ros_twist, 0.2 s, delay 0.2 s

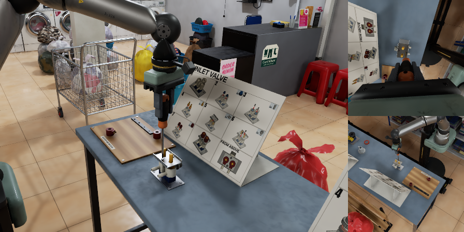R -166 -492 230, 0 0 -100, -26 97 0, 32. Base. Camera -825 -73 582, 74 -51 -43, -56 -83 3

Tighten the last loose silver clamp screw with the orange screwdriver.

twist: {linear: {x: 0.000, y: -0.001, z: -0.002}, angular: {x: 0.00, y: 0.00, z: 0.00}}
gripper: {position: 0.026}
cmd_vel: {linear: {x: 0.000, y: 0.000}, angular: {z: 0.00}}
